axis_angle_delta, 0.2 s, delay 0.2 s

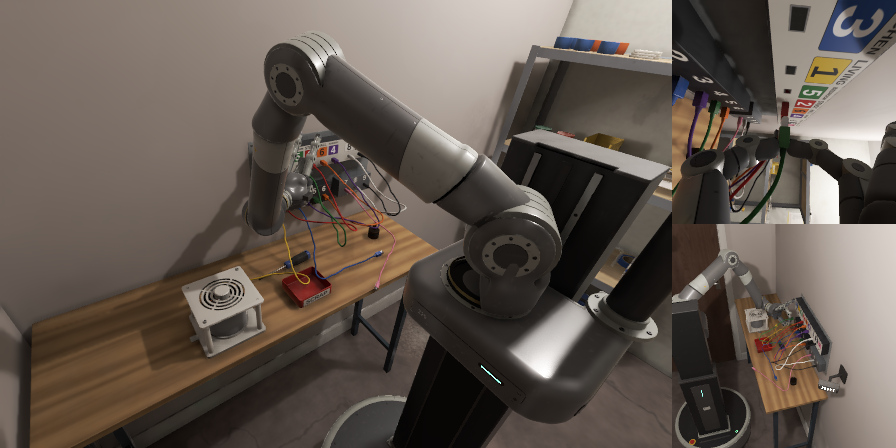R 11 -634 1126, -83 -55 -1, 1 -3 100, 7, tips 0 -17 157, 30 126 156, 0 13 159, -30 126 156. Base. Camera 516 160 1562, -52 -66 -55, -81 58 7

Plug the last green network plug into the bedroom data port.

position: -0.3 -2.5 0.1; rotation: -0.09 0.73 0.68 3.2; gripper: 0.0; thumb: 0.0 1.9 -1.3; index: 0.0 0.0 0.0; middle: 0.0 -2.8 -1.9; ring: 0.0 0.0 0.0
base: 0.0 0.0 0.0
